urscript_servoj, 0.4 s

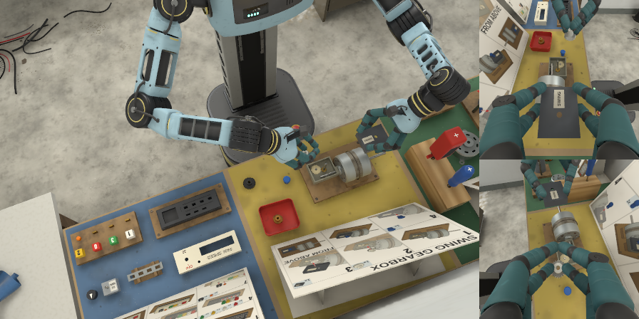R joints 46 38 -42 107 -98 73 -118, 494 -44 166, 15 70 -70, 97 -22 -1, 0, tips 19 -7 131, 19 6 130, -19 11 131, -19 -15 132. L joints 42 28 -22 90 -99 98 -144, 518 116 161, -1 -69 -73, -100 1 0, 36, tips 19 26 131, 19 -26 131, -19 -33 132, -19 33 132. Torso joints 666. Base. Camera 826 -289 1165, -35 7 -93, 35 93 -7
servoj([0.8045, 0.6686, -0.7246, 1.8692, -1.7042, 1.2827, -2.0524]) # right
rq_move(255) # right
set_thumb([0.019, -0.007, 0.131]) # right
set_index([0.019, 0.006, 0.130]) # right
set_middle([-0.019, 0.011, 0.131]) # right
set_ring([-0.019, -0.015, 0.132]) # right
servoj([0.7412, 0.4862, -0.3824, 1.5763, -1.7247, 1.7119, -2.5145]) # left
rq_move(174) # left
set_thumb([0.019, 0.026, 0.131]) # left
set_index([0.019, -0.026, 0.131]) # left
set_middle([-0.019, -0.033, 0.132]) # left
set_ring([-0.019, 0.033, 0.132]) # left
set_torso([0.666])
set_base([0.000, 0.000, 0.0000])

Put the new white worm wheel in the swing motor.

servoj([0.8966, 0.4706, -0.8211, 1.6261, -1.7380, 1.2692, -2.1698]) # right
rq_move(254) # right
set_thumb([0.019, -0.006, 0.130]) # right
set_index([0.019, 0.004, 0.129]) # right
set_middle([-0.019, 0.007, 0.130]) # right
set_ring([-0.019, -0.009, 0.130]) # right
servoj([0.7398, 0.4867, -0.3815, 1.5793, -1.7235, 1.7122, -2.5131]) # left
rq_move(173) # left
set_middle([-0.019, 0.011, 0.114]) # left
set_ring([-0.019, -0.011, 0.113]) # left
